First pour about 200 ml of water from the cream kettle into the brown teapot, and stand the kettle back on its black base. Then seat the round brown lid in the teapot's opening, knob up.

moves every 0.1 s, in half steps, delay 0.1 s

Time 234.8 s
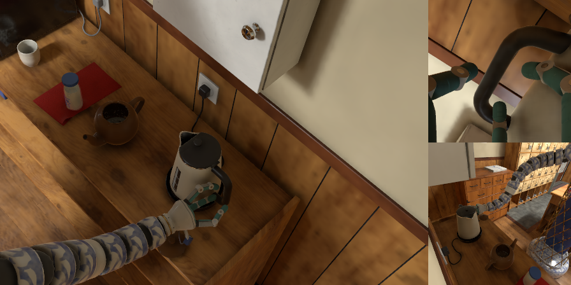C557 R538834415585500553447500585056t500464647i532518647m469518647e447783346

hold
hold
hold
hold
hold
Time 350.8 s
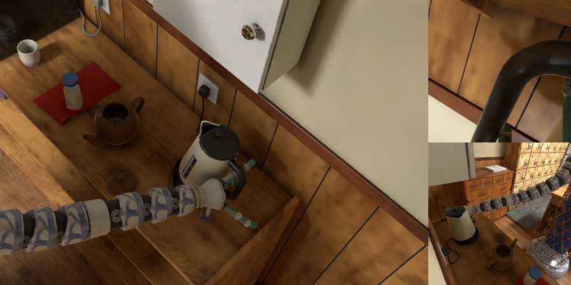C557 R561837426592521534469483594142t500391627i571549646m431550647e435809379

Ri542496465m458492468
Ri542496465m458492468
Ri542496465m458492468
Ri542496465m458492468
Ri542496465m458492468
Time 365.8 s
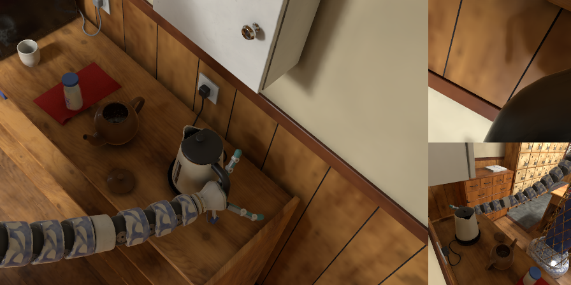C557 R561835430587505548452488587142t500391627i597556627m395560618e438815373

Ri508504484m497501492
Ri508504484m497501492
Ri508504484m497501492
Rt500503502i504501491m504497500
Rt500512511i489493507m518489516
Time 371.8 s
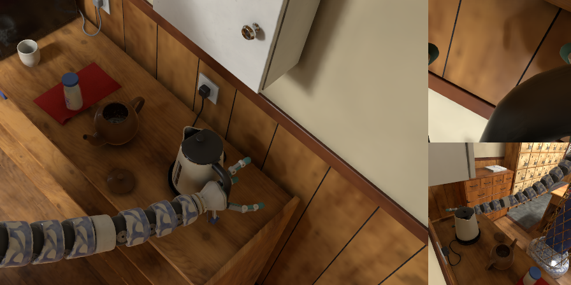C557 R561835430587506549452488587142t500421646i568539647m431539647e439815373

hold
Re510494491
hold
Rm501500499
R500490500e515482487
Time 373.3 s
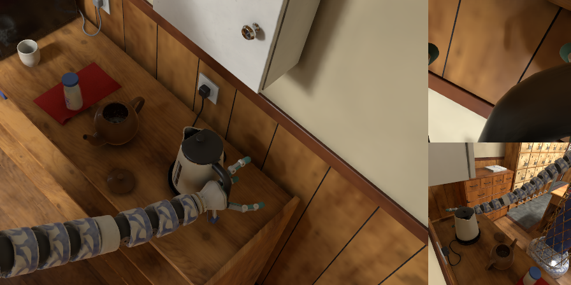C557 R561835430587505549452487587142t500421646i568539647m432540646e443808368

hold
Re528464483
Rm501499500e531462483
Re535456485
hold
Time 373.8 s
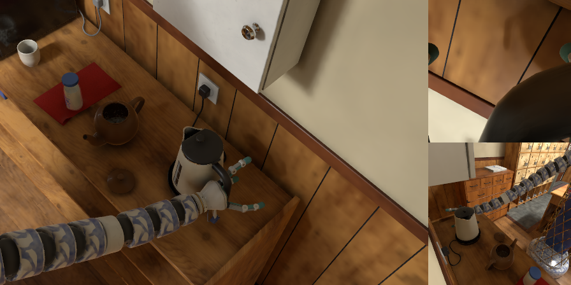C557 R561835430587505549452487587141t500421646i568539647m432539647e447803366

R497498497
hold
hold
hold
R497496500500498500500m499501500
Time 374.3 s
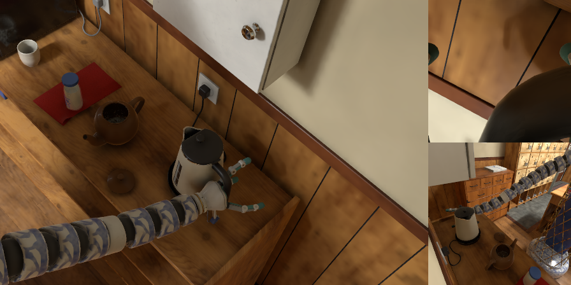C557 R561836430587506549452487587141t500421646i568539647m432539647e448801365

hold
hold
hold
hold
Rm501499500
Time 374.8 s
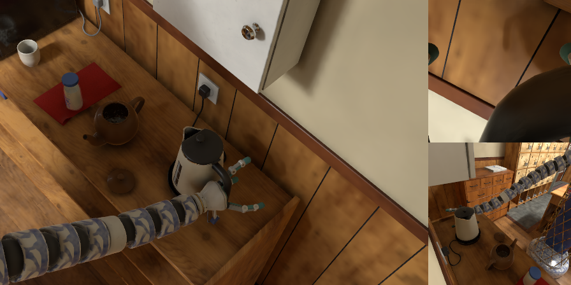C557 R561836430587506549452488587142t500421646i568539647m431540647e448800365

hold
hold
hold
hold
hold
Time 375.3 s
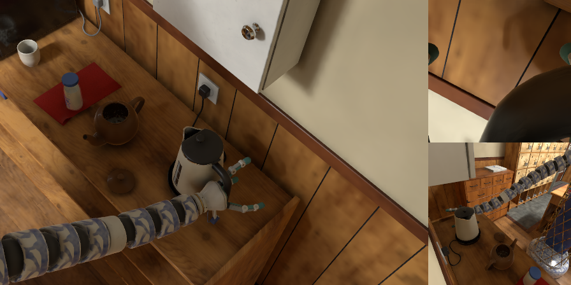C557 R561835430587506549452488587142t500421646i568539647m432539647e448800365

hold
hold
hold
hold
hold
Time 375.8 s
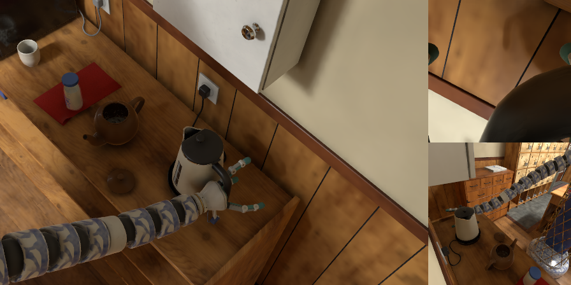C557 R561835430587506549452488587142t500421646i568539647m432539647e448800365

hold
hold
Rm499500499
hold
hold
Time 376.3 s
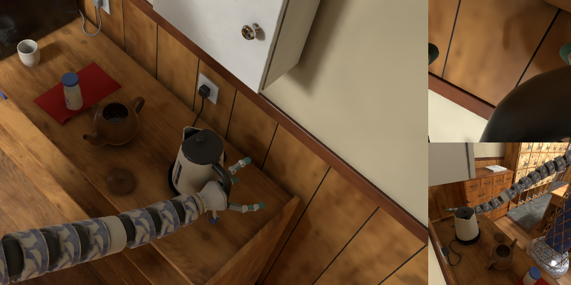C557 R561835430587506549452488587142t500421646i568539647m432539646e448800365

Rm499500500
hold
hold
hold
Rm501499501
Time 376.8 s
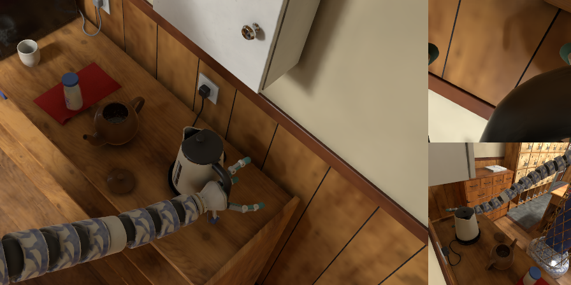C557 R561835430587506549452488587142t500421646i568539647m431540646e448800365

hold
hold
hold
hold
hold
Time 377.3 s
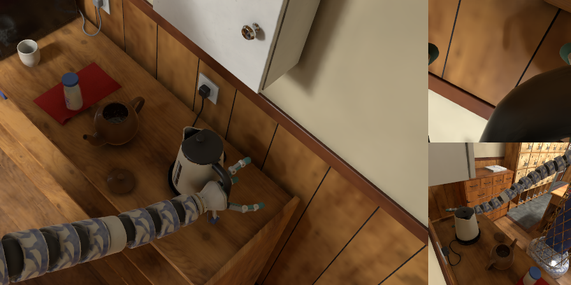C557 R561835430587506549452488587142t500421646i568539647m432539647e448800365

hold
hold
R499496499500504500500
R499496496500508500500e482520519
R500496494501512501500e471532528
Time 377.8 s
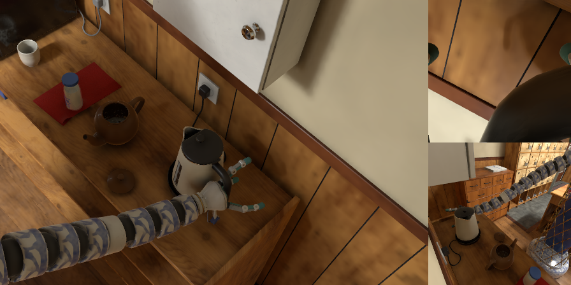C557 R561835430588506547453488588142t500421646i568539647m432539647e447802366

R499498493500514503500
R500500492500514503500
R499498490500514503500m500501500
R499498490500514503500
R496498493500514506500
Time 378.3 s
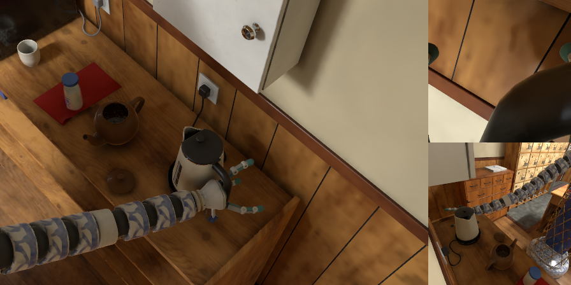C557 R562836428592508539462487592142t500421646i568539647m432540647e439810374

R498496494500512506500
R497494497500512506500m500499500
R497498497501510507500
R499498496501510507500e508476506
R500500494501510510500
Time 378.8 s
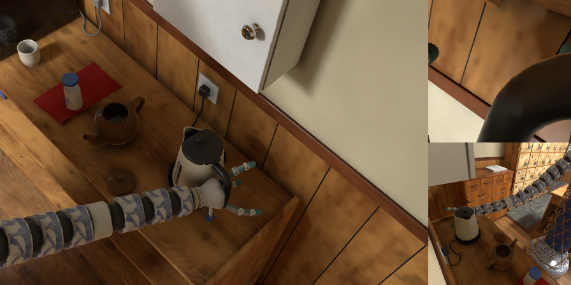C557 R562836426595511531471486595142t500421646i568539647m432540647e437810377

R499498496501510510500
R500498497501510510500
R499498496499510511500e530442492
R499498499501510513500m500499499
R496500498502508514500
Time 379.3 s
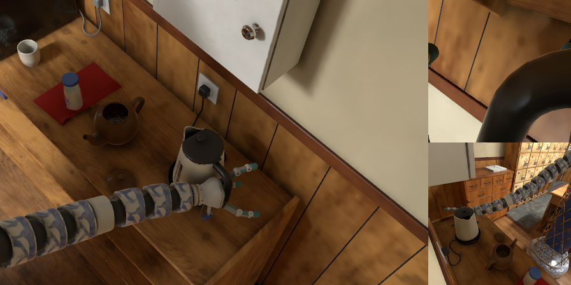C557 R562837426595517525478485596142t500421646i568539647m432540647e440803377

R496500498501506513500
hold
hold
R499494501m499499501
hold
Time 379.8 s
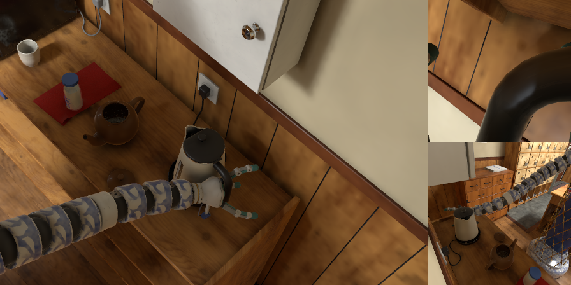C557 R562838425595520522480485597142t500421646i568539647m432540646e442798376

hold
Rt500497501i503502500m498501501
Rt500486493i513508492m486508492
Rt500475484i524514484m472516480
Rt500473481i524514483m469518473
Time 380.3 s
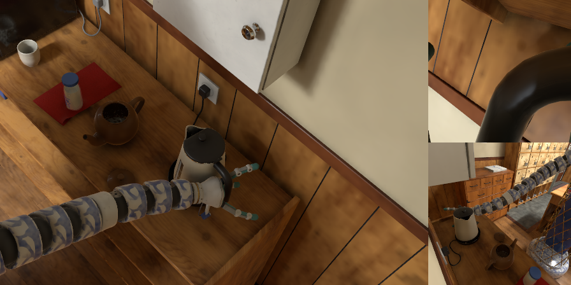C557 R562838425595520522480485597142t500408641i579546641m419547640e442798376

Rm474515474
Rt500493493i510506491m484508481
Rt500499498i506504493
R499494501m495501494
Ri505503494m498500497
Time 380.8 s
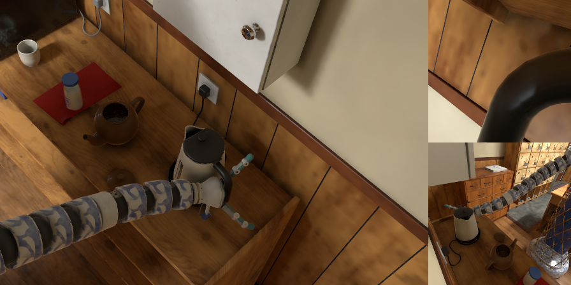C557 R562838425596520522481486597142t500392627i594554631m397560619e442798376

Ri505504493m499499497
Ri506504493m500498499
Rm500498499
Ri507505492m500498498
Rm500498498
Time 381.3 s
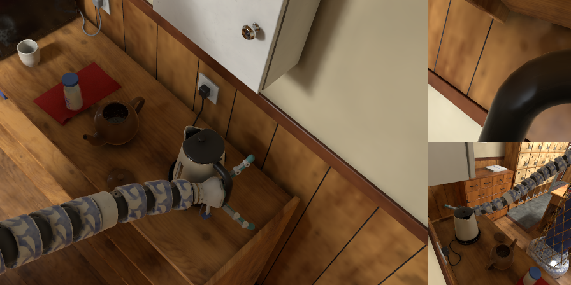C557 R562837425596519522481486597142t500392627i595554630m400558624e442798376

Ri506505493m499499496
Ri505505493m498500494
Rm496501492
Rm495502490
Rm494503489
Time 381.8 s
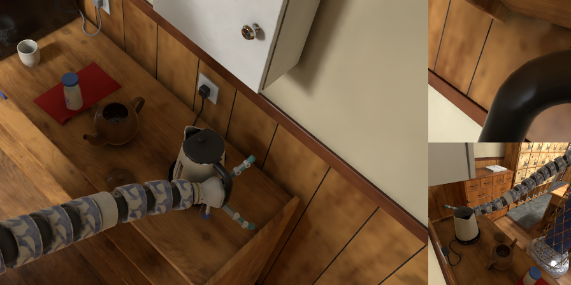C557 R562837425596520522481486597142t500392627i595555629m400557625e442798376

Rm494503488
Rm494503488
Rm495502489
Ri505504492m496502490
Rm496501491
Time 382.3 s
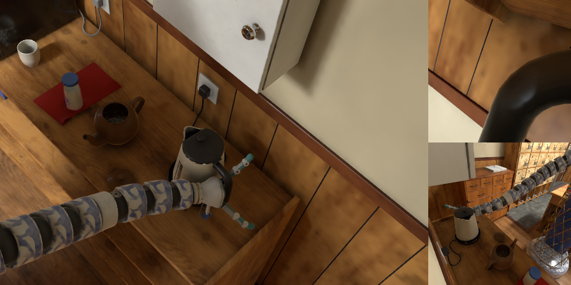C557 R562837425596520522481486597142t500391627i594555630m396560619e442798376

Rm497501492
Ri508506490m497500492
Ri510507489m497500492
Ri511507488m497500492
Ri511507488m497500492
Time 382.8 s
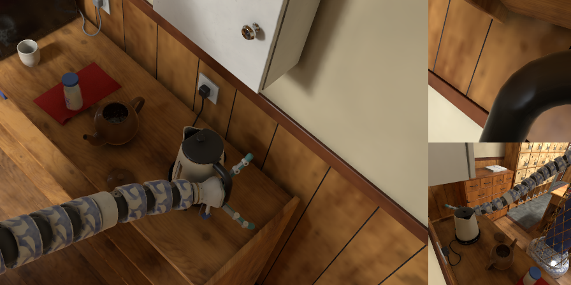C557 R562837425596520522480486597142t500392627i594555630m396561618e442798376

Ri509506489m497500492
Ri507505491m497500492
Ri503503494m497501492
Ri503503494m497501492
Ri502503494m498501492
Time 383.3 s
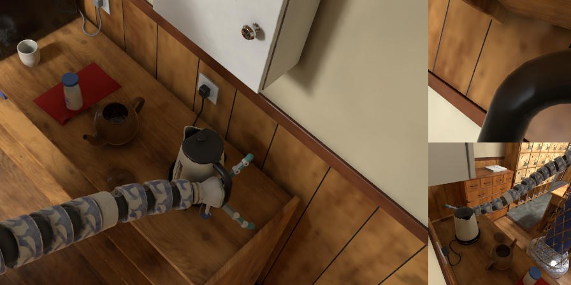C557 R562838425595520522480486597142t500392627i600557625m395560618e443798376

Ri502502494m498501492
R497492500i501502494m498501492
R497488500i501502494m498501492
R497480500i502503492m498502492
R499470499i498499500m498502492
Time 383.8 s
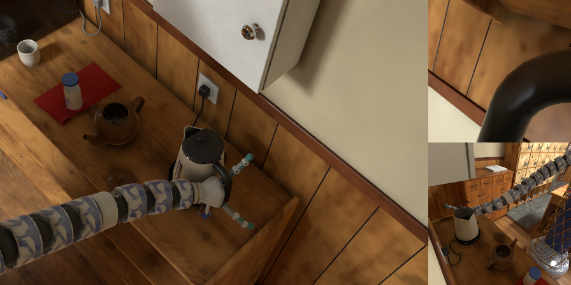C557 R562837425595520522480486597142t500392627i599558625m395560618e442797376

R500458500m498501492
R500438503505502509500i499499500m497501492e534414481
R500422506i501500497m497500492e541390480
R495414507508500512500i502502494m497500492e544372480
R494412511505498512500i503503492m497500492e541368485
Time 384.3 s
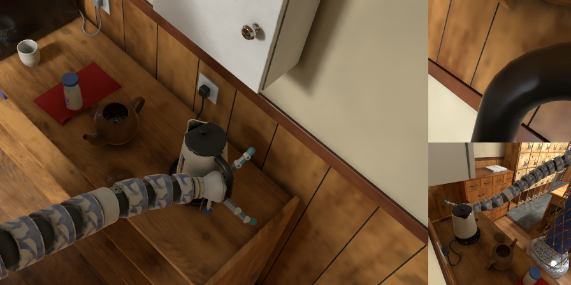C557 R562826426596519521481486597142t500392627i593552633m396561618e445786373

R486420520497494505500i505505489m497500492
R478430538489488499500i508507486m497501492
R470438551483484493500i510508483m497501492
R467440559481482490500i511509481m497501492
R467438559481482488500i511508481m497500492e501452513
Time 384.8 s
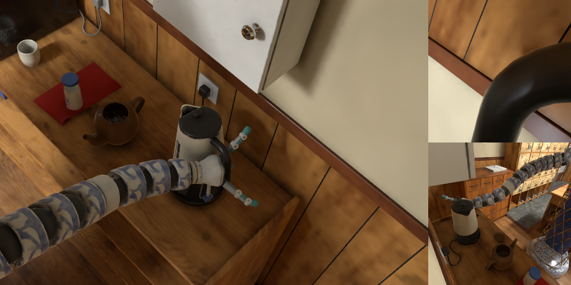C557 R559812433595514527473498596142t500392627i596555629m396561618e447772374

R461442562480480486500i509507482m497500492e496458514
R458448564480480486500i508507483m497500492e494462514
R458446561481480485500i507506485m497500492
R455452564482482486500i506505486m496500492
R455454561482482486500i506504486m496499492
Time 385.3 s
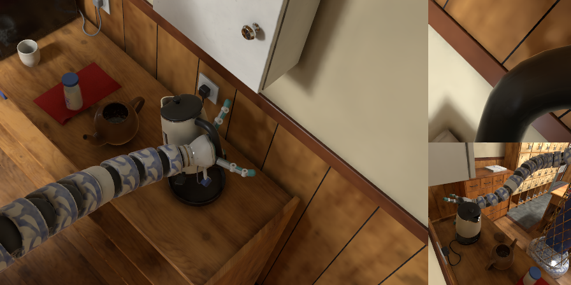C557 R550802447592503538462520590142t500392627i600559624m396561618e445767377

R454458560481484485500i506503487m496499492
R454462560483484483500i506503488m496500492
R453464558483486481500i506503488m497500492
R453466555483486481500i505503489m497501492
R450470555483486481500i505503489m497501492
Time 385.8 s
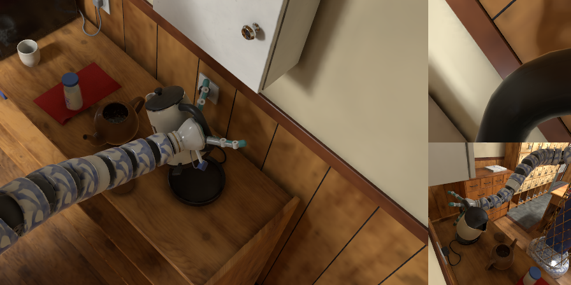C557 R541795459587492549458540582142t500392627i602559621m395560618e444760385

R453466553483488478500i505503489m497501492
R453470550483490478500i504502490m497501492
R453472547483490475500i504502490m497501492
R454474544483490475500i503502491m497501492
R452476543483492475500i503502491m497501492
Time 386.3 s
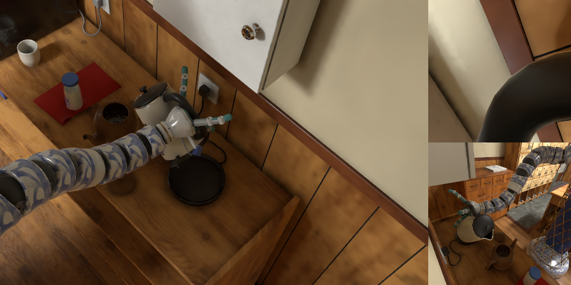C557 R532790469580481556462557573142t500392627i604560618m395560618e442759391

R451478541483492475500i499499496m497501492e496496525
R452476540485494474500i496497503m498501492e498506515
R453476537485494471500i493495508m498501492e501510510
R451480535485494471500i493495507m498502492e500516503
R451480533485494471500i496498503m498502492e499518499
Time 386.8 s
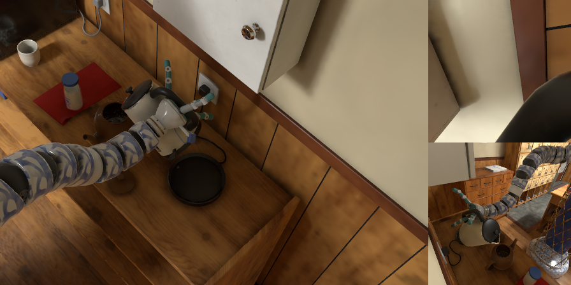C557 R521787478570468563476573564142t500392627i596555629m395560618e442762396

R456480529485496471500i501501498m498502492e499516499
R458480524485498471500i502501496m498501492e500516494
R460482522486498475500i503502494m497501492e499516493
R465484518490500480500i504502493m497501492e499510493
R471490512490500485500i504502492m497501492e499508499
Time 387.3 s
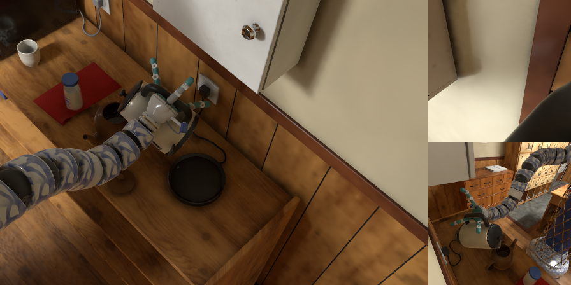C557 R513784483561458567492582557142t500392627i594555631m395560618e441767395

R477490510492500488500i505502490m497501492e500502497
R484494506491500492500i507503489m498501492e499502490
R488492505i508503487m498501492
Ri508504486m498501492
Ri508504486m498501492
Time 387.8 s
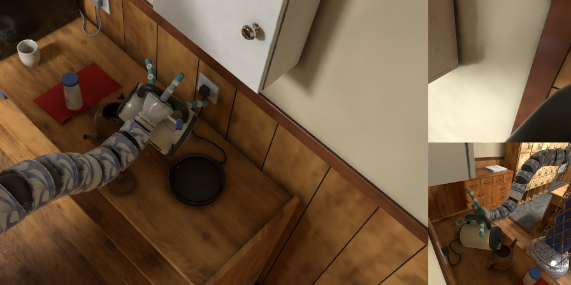C557 R510784484558456568499584555142t500392627i600558624m395560618e441769395

R500492500i507503487m498501492
Ri505502488m498501492
R500492500i504501490m498502492
Ri504501491m498501492
Ri503501492m498501492
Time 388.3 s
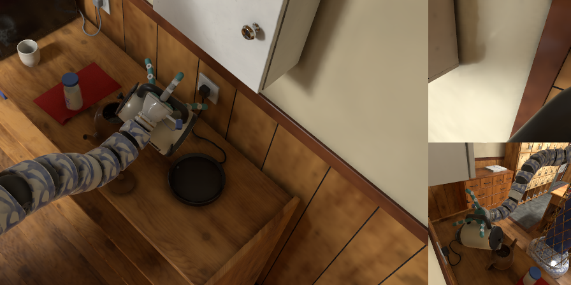C557 R510784484558456568499584555142t500392627i605560618m396561618e441769394

Ri503501492m497501492
Ri503501492m497501492
Ri503501492m497501492
Ri503501492m497501492
Ri503501492m497501492
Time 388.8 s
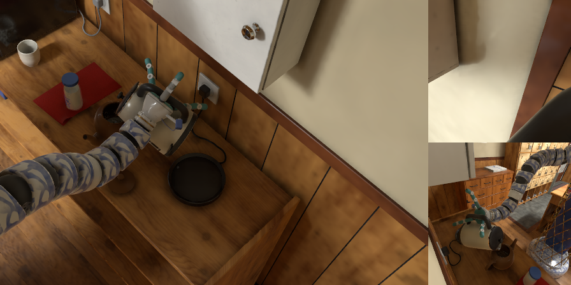C557 R510784484558456568499584555142t500392627i605560618m395560618e441769395

Ri503501492m497501492
Ri503501492m498501492
Ri503501492m498501492
Ri503501492m498501492
Ri503501492m498501492
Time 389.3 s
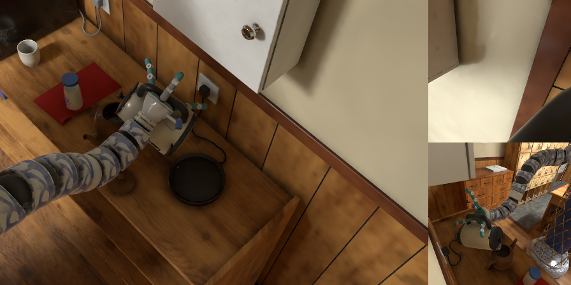C557 R510784484558456568499584555142t500392627i605560618m395560618e441769395

Ri503501492m498501492
Ri503501492m498501492
Ri503501492m497501492
Ri503500492m497501492
Ri503500492m497501492
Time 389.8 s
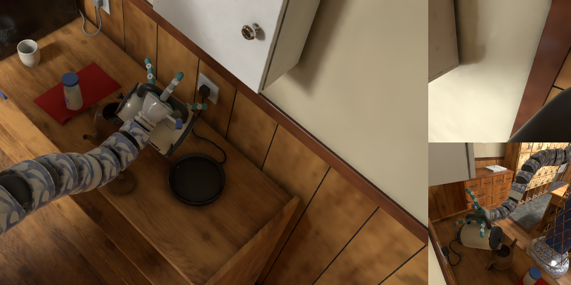C557 R510784484558456568499584555142t500392627i605560618m395560618e441769395

Ri503501492m498501492
Ri503501492m498501492
Ri502501492m498501492
Ri503501492m498501492
Ri502501492m498501492
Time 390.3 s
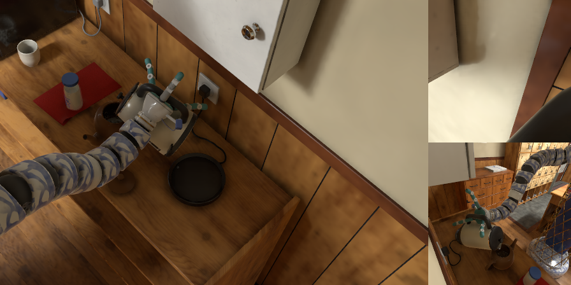C557 R510784484558456568499584555142t500392627i605560618m395560618e441769395

Ri502501492m498501492
Ri502501492m498501492
Ri503501492m498501492
Ri503501492m497501492
Ri503501492m497501492
